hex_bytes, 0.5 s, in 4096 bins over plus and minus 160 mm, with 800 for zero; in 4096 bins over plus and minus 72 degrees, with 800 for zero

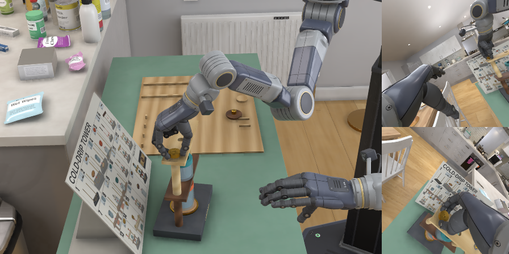R -65 745 1044, 3 100 -1, -100 3 1, 21, tips 15 29 124, 25 64 125, 5 65 125, -10 43 56, -22 42 51. L 167 724 816, -71 69 12, 70 71 9, 96, tips 15 12 123, 21 -106 124, 4 -106 125, -13 -107 122, -28 -104 102. Base. Camera 1013, -2 54 84, 100 3 0

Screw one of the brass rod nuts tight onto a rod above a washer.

8008008008017FB81DEFA800800800800800800800800800800800800800800800800800800800800800000800800800800800800800800800800800800800800800800800800
